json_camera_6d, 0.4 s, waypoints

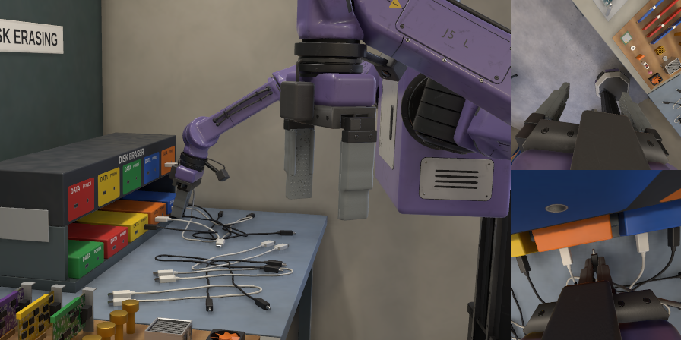R -196 106 1737, -29 93 20, 19 -15 97, 11. L 69 26 686, -2 99 16, -43 -15 89, 94. Base. Camera 1292, 2 -99 -16
{"right": {"position": [-0.196, 0.106, 1.737], "rotation": [-0.938, -0.320, 0.131, 0.188, -0.154, 0.970], "gripper": 0.011}, "left": {"position": [0.069, 0.026, 0.686], "rotation": [-0.903, 0.047, -0.427, -0.429, -0.153, 0.890], "gripper": 0.094}, "base": [0.000, 0.000, 0.000]}

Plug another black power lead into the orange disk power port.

{"right": {"position": [-0.198, 0.106, 1.739], "rotation": [-0.938, -0.320, 0.132, 0.189, -0.153, 0.970], "gripper": 0.000}, "left": {"position": [0.070, 0.026, 0.686], "rotation": [-0.903, 0.046, -0.427, -0.429, -0.153, 0.890], "gripper": 0.094}, "base": [0.000, 0.000, 0.000]}
